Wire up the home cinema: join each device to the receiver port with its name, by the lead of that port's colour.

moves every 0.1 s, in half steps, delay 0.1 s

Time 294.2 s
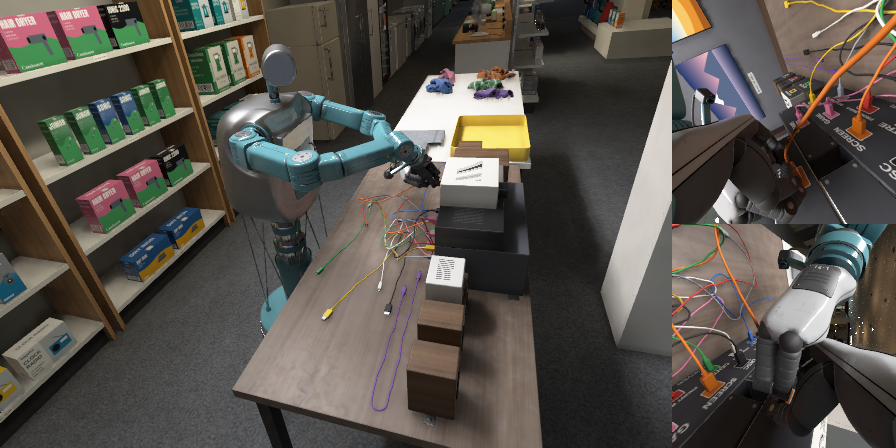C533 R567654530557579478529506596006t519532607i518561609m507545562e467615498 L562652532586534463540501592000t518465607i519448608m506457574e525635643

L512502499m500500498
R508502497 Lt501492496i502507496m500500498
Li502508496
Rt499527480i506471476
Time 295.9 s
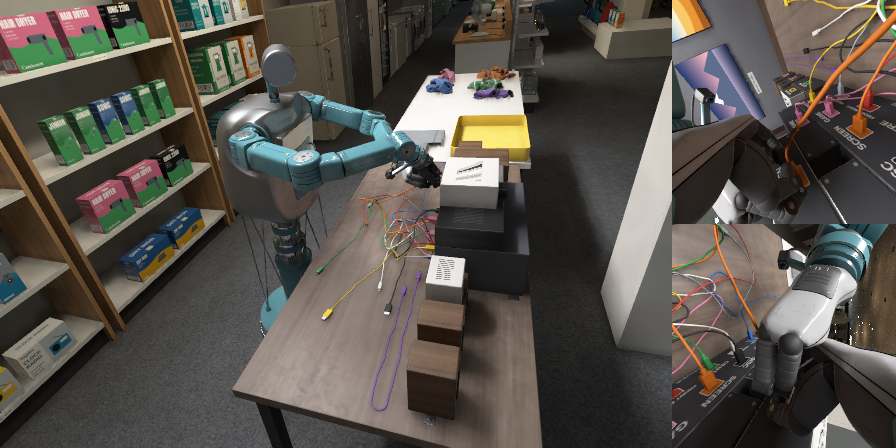C533 R568654530557579478529506596006t519532607i519561609m507545562e468615499 L563652531586534463540501592000t518465606i519448608m507456568e525634642

R504500500 L508502501
R500500500 L504502502t502483490i504516489
R498500502 L500502504
R496500502 Lt502481489i504517487m500499499
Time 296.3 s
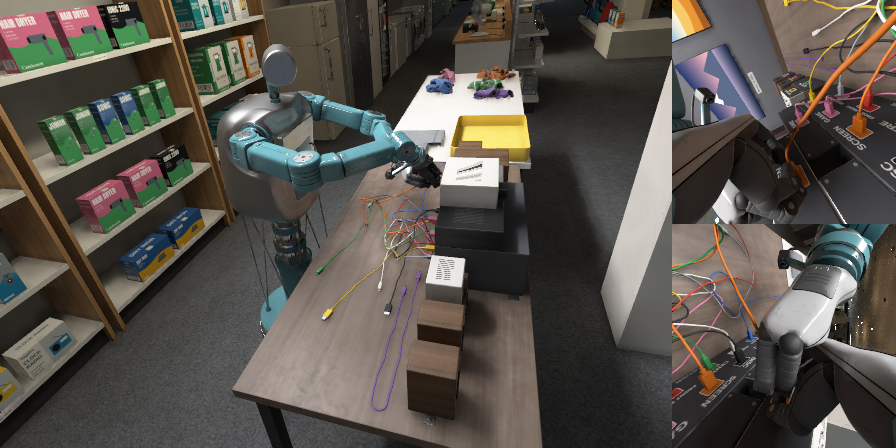C533 R568654530557579478529506596006t518532607i519561609m507545562e468615498 L563652531586534463540501592000t518465607i519448608m507456567e525634642

hold
Lt502480488i504518486
Lt502480487i504519485
Rt500526481i505472478 Li505519484
Rt499514492i502484491 L500500504t502482489i504516487
R496498502t500499500i500499500 Lt501492494i502505493m500500502
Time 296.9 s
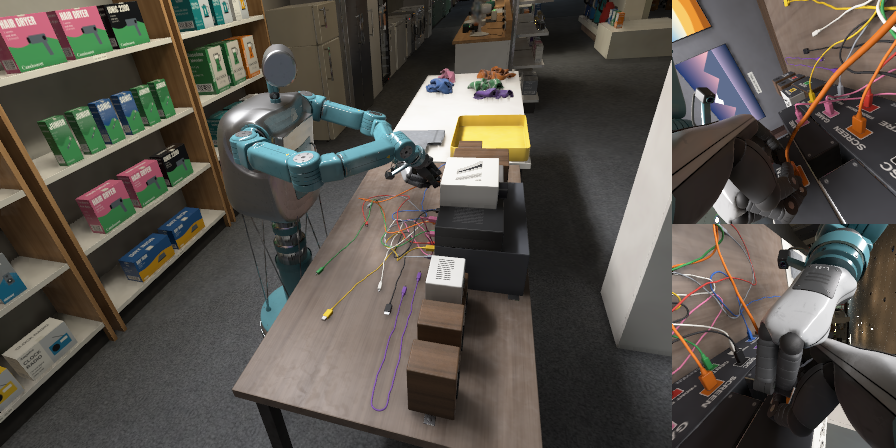C533 R568654530557579478529505595006t518532607i519561609m507545562e467615498 L563652532586534463540501592000t518464607i519448609m507455566e525634643

Ri498501500 Lt500503500i499492498m500503505
Rt499498499i495502499 Lt498507500i498489499m500501507
Rt500498499i499502499 L500500500t498510502i497487501
Rt500497500i499503499 Lt499508501i499494501
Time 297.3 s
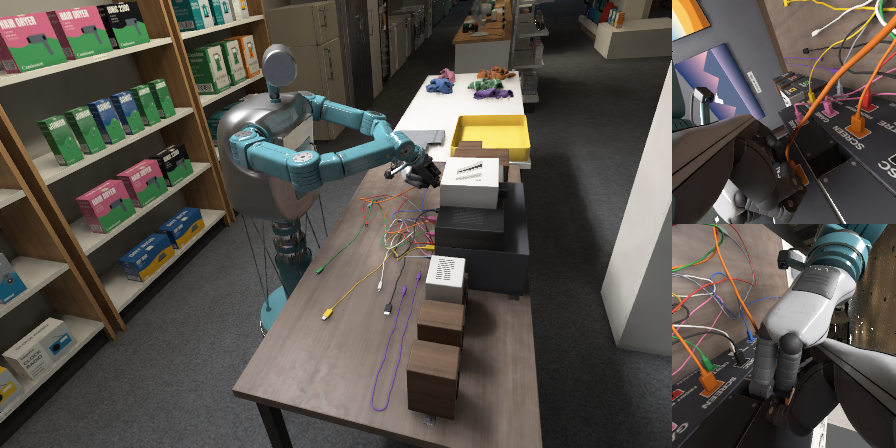C533 R567654530557579478529506596009t518530607i519563609m507545562e467615498 L563652532586534463539501592002t518466606i518440607m507457572e525635643

R494494502t499492501i498508499m500499505 L496492502t500506501
R486484505t499495500i497507498m500499506 L488482505t500505501
R477470508t499497499i498506498m500500506e485476485 L477470510
R469460511m500500506 L469460513
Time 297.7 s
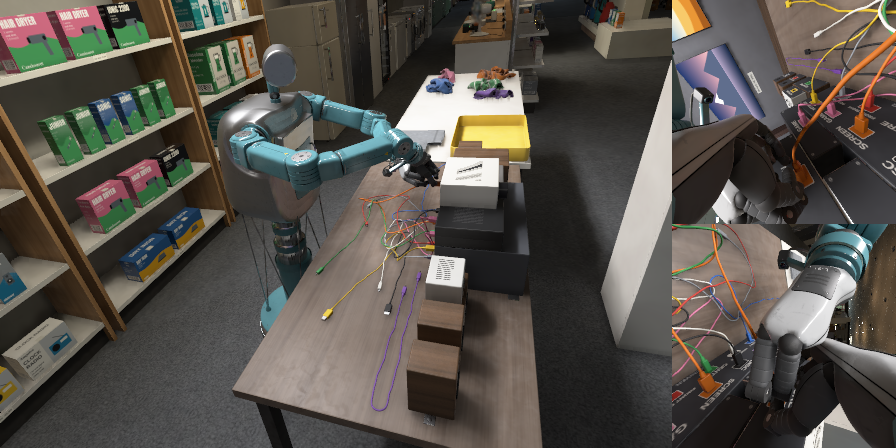C533 R566651531557579478529506596019t517524608i517571608m507544567e467614497 L561650533586534463539501592011t517472607i518436608m507457574e525634643

R463462487i500500499m500500506 L475466508t500499500
R460476451i500497500 L488484503t500497500
R454490424502502502500i500496501
R445496418502504504500t500501500 Lt500498500
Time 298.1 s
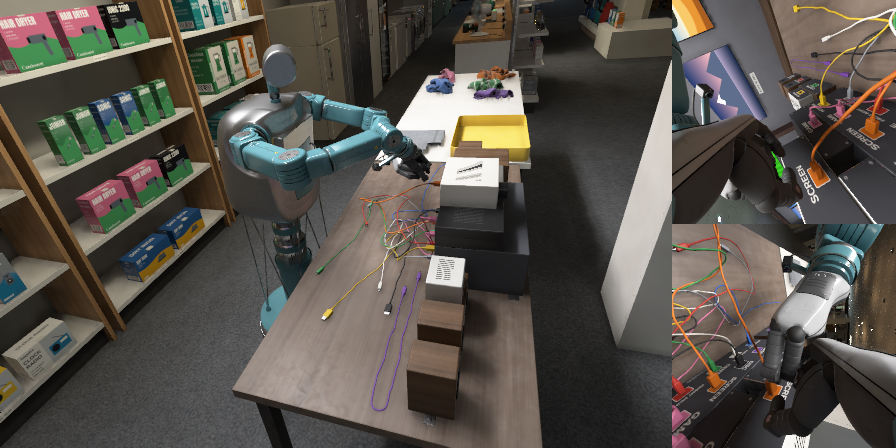C533 R557645525557579478529506595019t517524607i517571607m507544574e460610492 L557644534586534463539501592010t517471607i518436608m507457574e526632645

R434500425502516506500e431494462
R422508430503530510500e421490462 L506498503500500498500
R413516439505540514500e417492467 Lm500501500
R412518451509544513500e417494473
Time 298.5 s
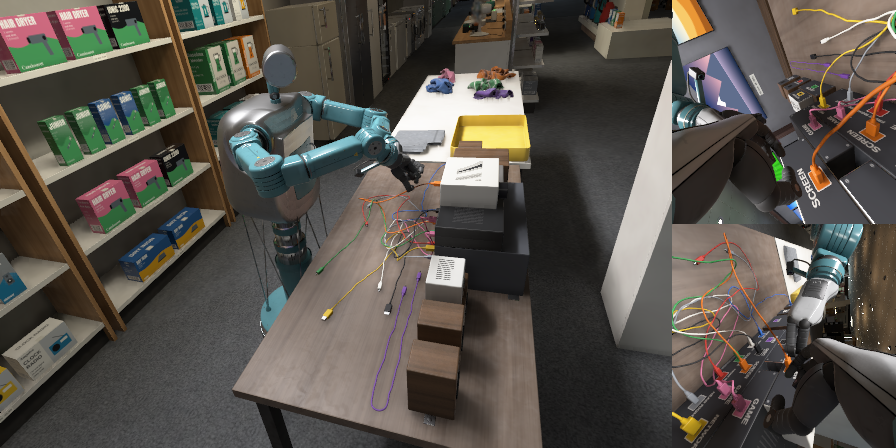C533 R543645509548583471544505589018t517524607i517570608m507544574e445609483 L556644534587533463540500592009t517470607i518436608m506456574e526632645

R417514463511548511500 L500500500
R419516470513550511500
R420518474515552511500
R420516474515552509500
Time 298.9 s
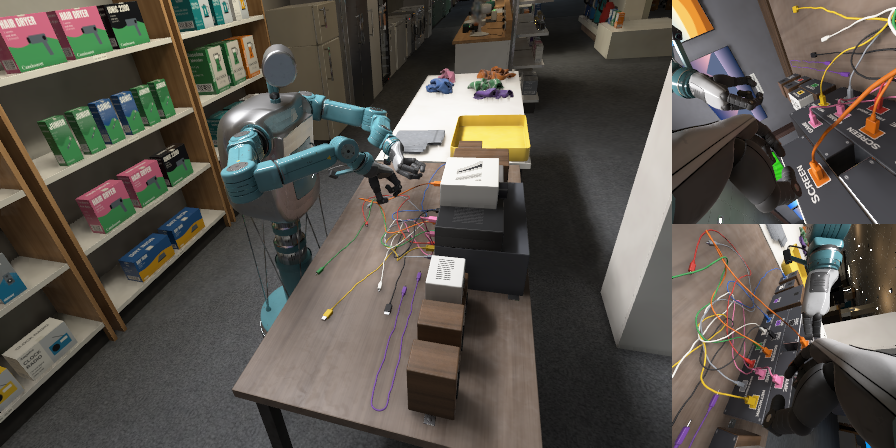C533 R524649501530589464573503568017t517524607i517569608m507544574e428609478 L557644534586534462540500592009t517470607i518436608m506456574e526632645

R417516473515552507500
R416516473517552507500
R414518473516550505500
R411518471514546503500
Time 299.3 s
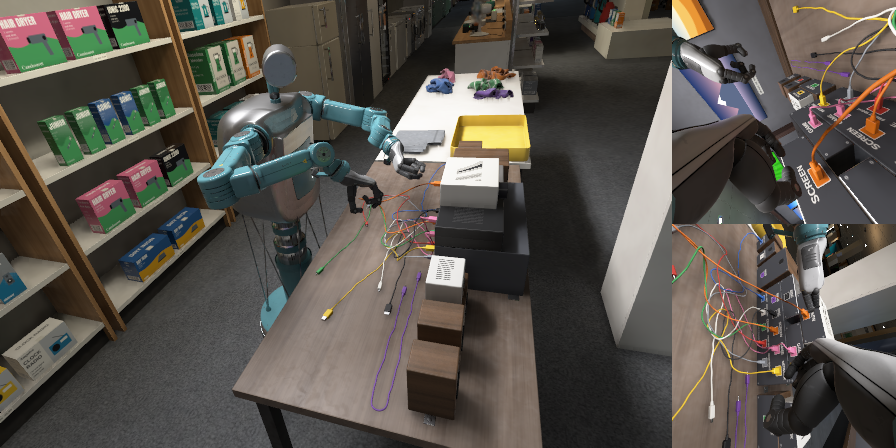C533 R505652495512594467593501536017t517524607i517569608m507544574e412611477 L557644534586534462540500592009t517470607i518436608m506456574e526632645

R420516474512536503500
R438512481508524501500
R463508489504512502500 L500500500
hold
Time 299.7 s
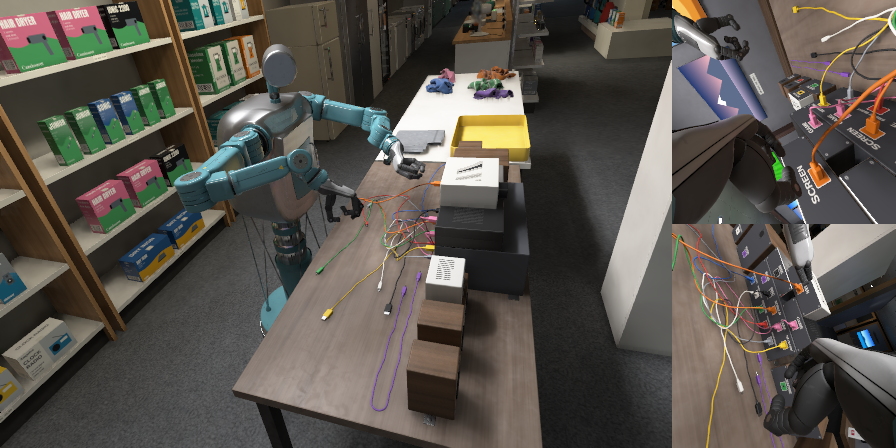C533 R490655490504596472599500513017t517524607i517569608m507544574e396612480 L556644534586534462540500592009t517470607i518436608m506456574e526632645

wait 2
R500500500
hold
L498500500
hold
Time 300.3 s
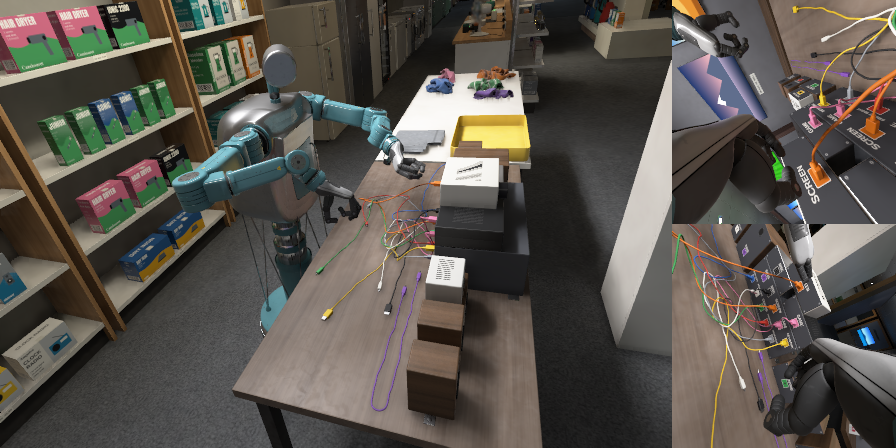C533 R489656490503596472599501513017t517524607i517569608m507544574e394612480 L556644534586534462540500592009t517470607i518436608m506456574e526632645

hold
hold
L500500498e496510496
Le487534493
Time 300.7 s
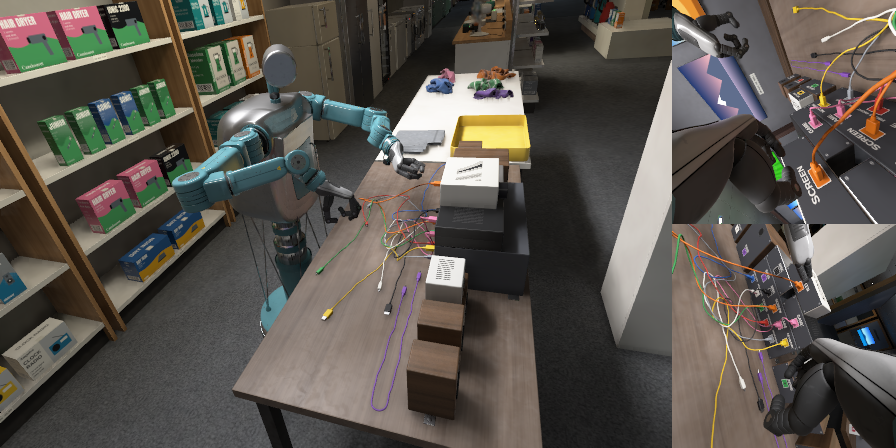C533 R489656490503596472599501513017t517524607i517569608m507544574e394612480 L556644534586534462540500592009t517470607i518436608m506456574e526632645

Le479554490
L500500500e473562486
R500500500 Le466562483
Le462558479
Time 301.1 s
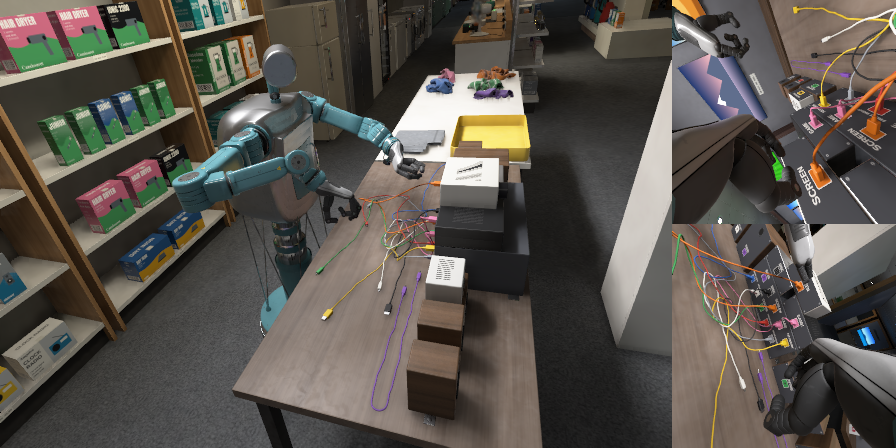C533 R489656490503596472599501513017t517524607i517569608m507544574e394613480 L556644534586534462540500592009t517470607i518436608m506456574e522641643

Le458556475
Le460548475
hold
L500498500
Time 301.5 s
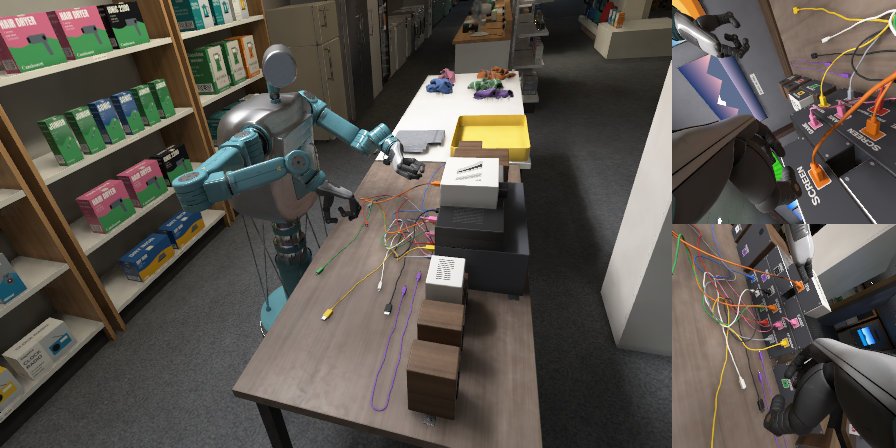C533 R489656490503596472599501513017t517524607i517569608m507544574e394613480 L556644534586534462540500592009t517470607i518436608m506456574e514653638

hold
hold
hold
L490490521500506502500t499505500i499496500
L480482544502516506500
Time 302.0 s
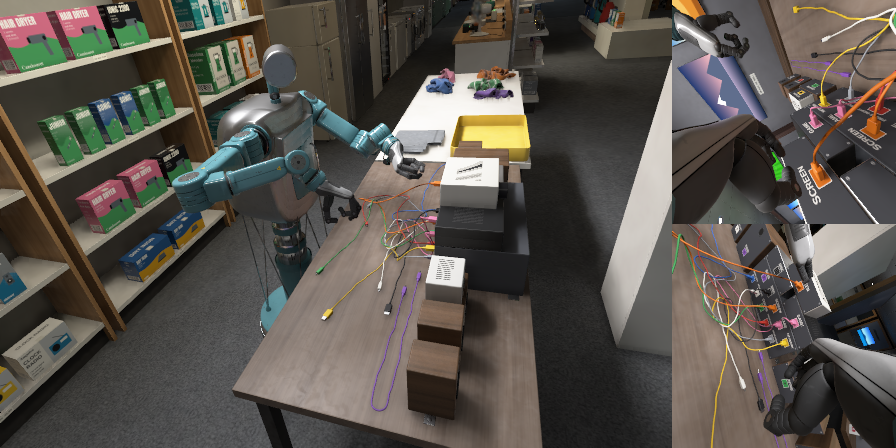C533 R489656490503596472599501513017t517524607i517569608m507544574e394613480 L556644534586534462540500591009t517470607i518436608m506456574e514653638

L468488571505528508500t500504500
L459502590507538509500e526502602
L454522596509546511500e521498615
L453538592511552511500e517490615
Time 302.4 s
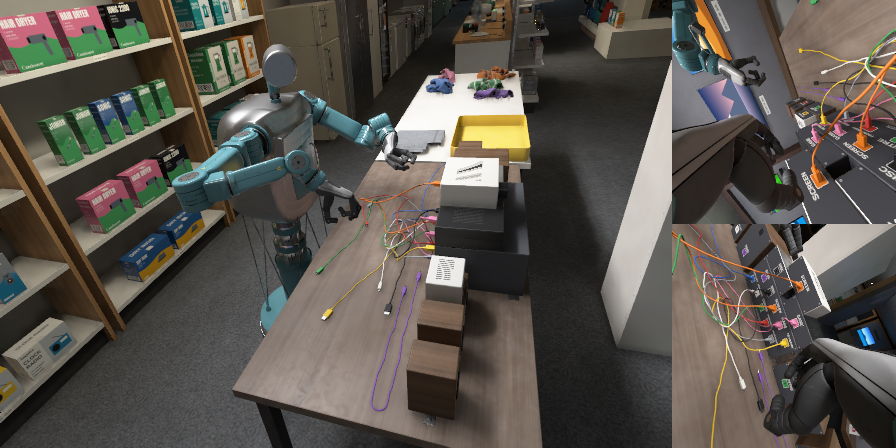C533 R489656490503596472599501513017t517524607i517569608m507544574e394613480 L548643550574540446560500580015t517474607i517432608m506456574e519653653

L459546586511554511500e510488600
L462548577513554513500e500492576
L466548573515554511500
L466548571515554509500
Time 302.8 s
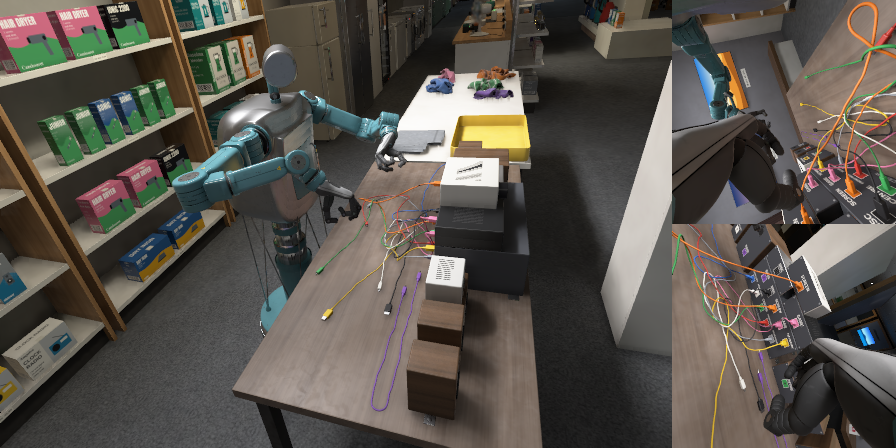C533 R489656490503596472599501513017t517524607i517569608m507544574e394613480 L538653566545551427585500552015t517474607i517432608m506456574e520652674

L466548571515556507500
L466548569514556505500
L465548567516556503500
L467552567518554503500
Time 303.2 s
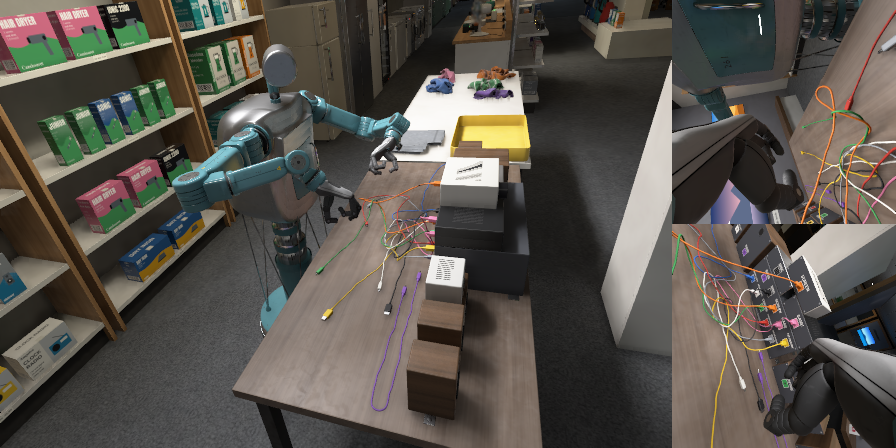C533 R489656490503596472599501513017t517524607i517569608m507544574e394612480 L529664581512560421599500514015t517474607i517432608m506456574e519652680

L467558567518554501500
L467566567516554499500
L467576565516554497500
L467586563518554495500
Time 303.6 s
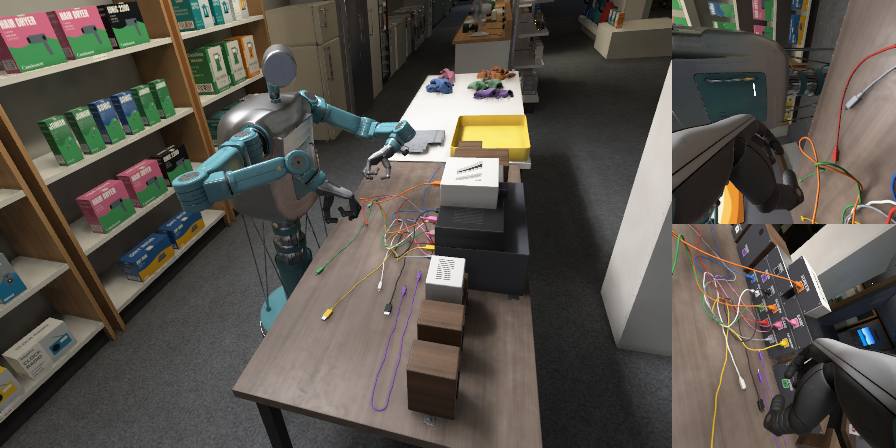C533 R489656490503596472599501513017t517524607i517569608m507544574e394612480 L520677596482569430597500475015t517474607i517432608m506456574e519652680

L471590557515548493500
L476588548511540493500e495512490
L481572536508530495500e495510492
L488552523506520498500
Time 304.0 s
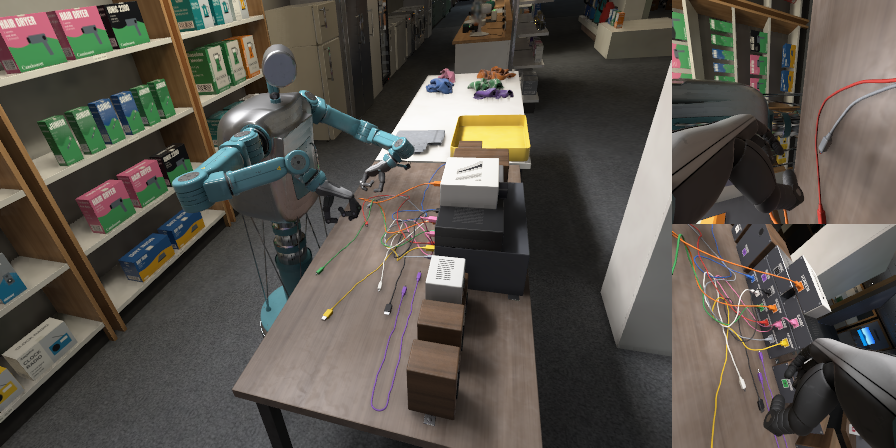C533 R489656490503596472599501513017t517524607i517569608m507544574e394613480 L514696608465576446584500445015t517474607i517432608m506456574e518655679

L493528513
hold
hold
hold
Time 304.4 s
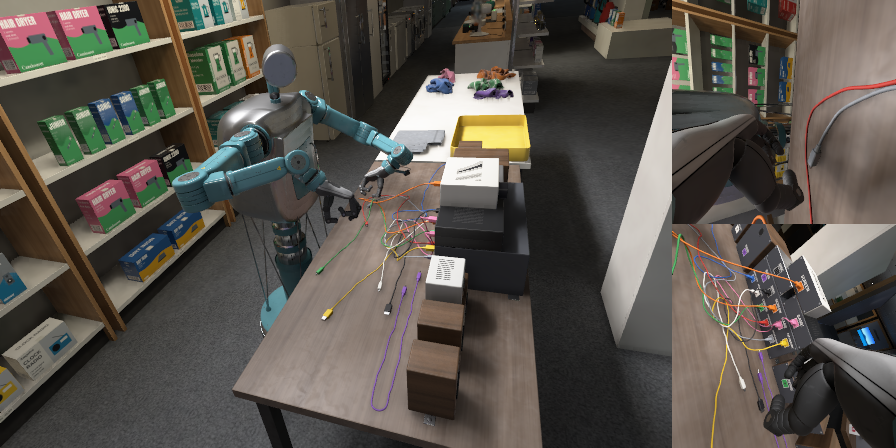C533 R489656490503596472599501513017t517524607i517569608m507544574e394612480 L512701610462577449580500440015t517474607i517432608m506456574e517656678

hold
L502518502502502498500t500498499i500502499
L502536504t500493498i501507498m500500498
L500544504500502500500t500497499i500502499m500500499
L500544504500502500500t501493498i501506498m500500498
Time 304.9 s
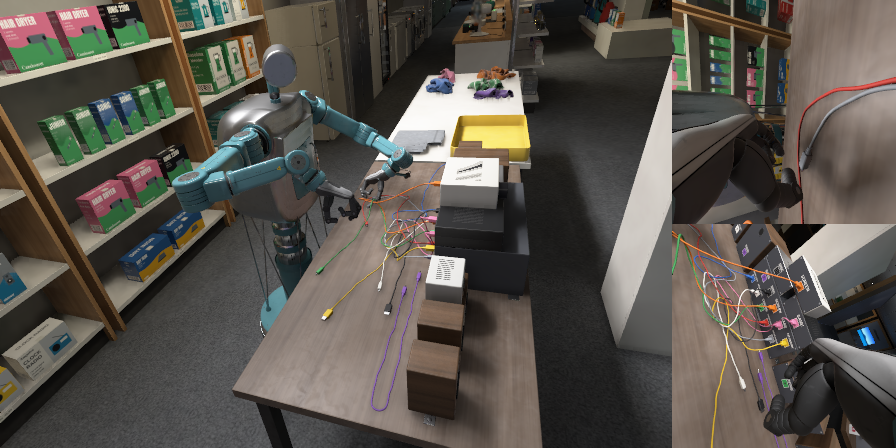C533 R489656490503596472599501513017t517524607i517569608m507544574e394612480 L513706611462578450579500439010t517471606i518436607m506456573e516657677

L500538502t500502501i499498501m500500501
L500528500
L500514500
hold
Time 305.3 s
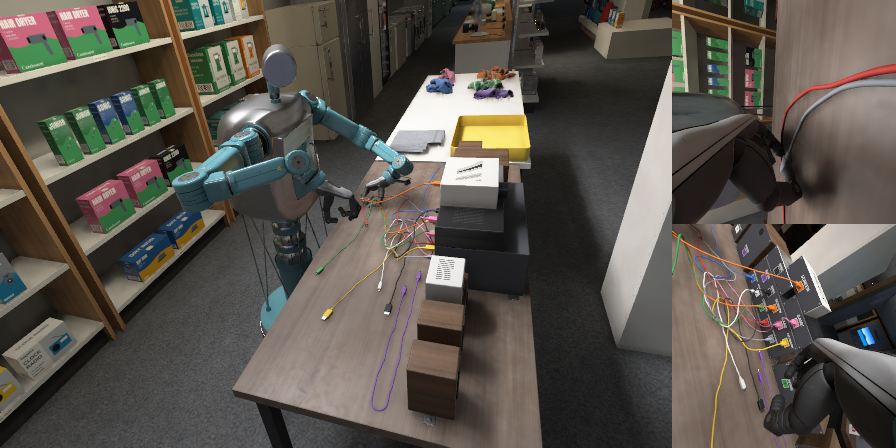C533 R489656490503596472599501513017t517524607i517569608m507544574e394612480 L512713611461578451579500439010t517471606i517435607m506456574e515659676

L500500500i500499500
hold
Lt500498500i500503500
Lt500495500i500505500
L500500498
Li500505500
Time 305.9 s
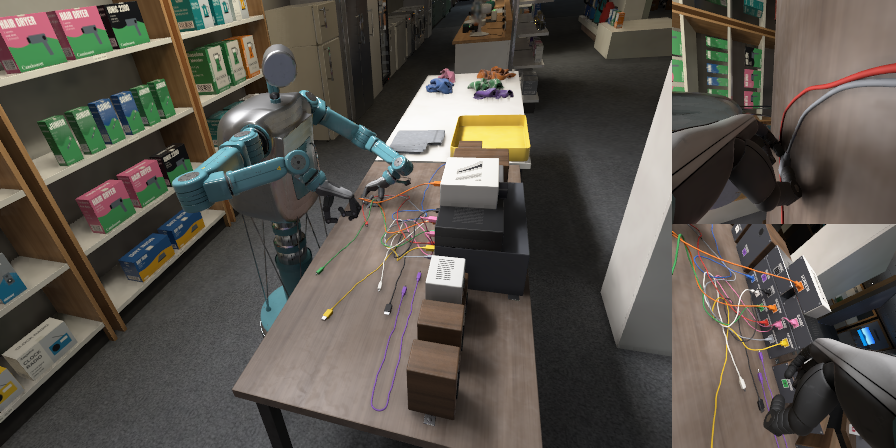C533 R489656490503596472599501513017t517524607i517569608m507544574e394612480 L512713611462578451579500439007t517469606i518437608m506456574e515660676

Li500505500
Lt500499500
L500496500t500498500i500505500
L500474498t500501500i500501500
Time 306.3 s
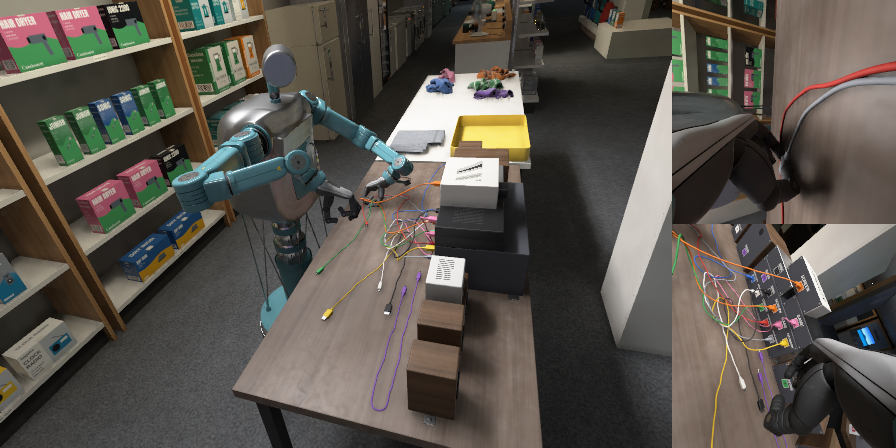C533 R489656490503596472599501513017t517524607i517569608m507544574e394612480 L512713611462578451579500439003t517467606i518441608m506456574e515660675

L500448496500496500500t502491495i502509494m500500498
L501424490500482500500t502484491i503515490m500500497
L501408482500468500500t502486492i503512492m500500497e511476535
L502404472500458500500t502484491i503515490m500500497e511474533
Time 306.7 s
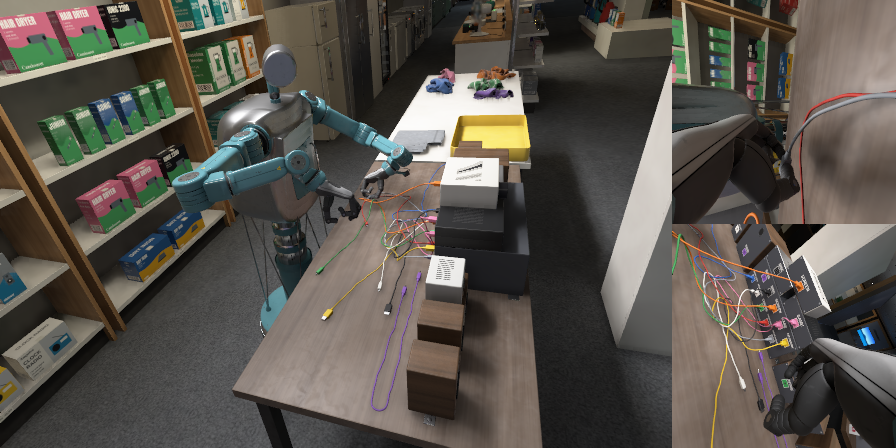C533 R489656490503596472599501513017t517524607i517569608m507544574e394613480 L513700609467578447584500446001t518466606i519443608m506456572e516657678

L503408464500452500500t502482489i504517488m500500497
L504416455498450502500t503479486i505520485m500500497
L504426450498450502500t503477483i505522483m500500497
L506436445498450502500t503474481i506524481m500500497
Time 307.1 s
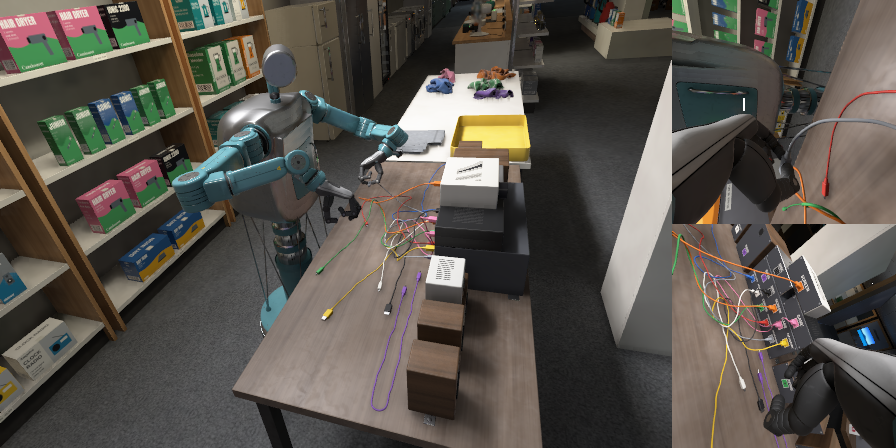C533 R489656490503596472599501513017t517524607i517569608m507544574e394612480 L514681600487578439598499478001t519465606i518443608m507456568e518653684

L505442443498450500500m500500497
L505448439500448500500m500500497
L505452437500448500500i506524480
L507458435500450500500
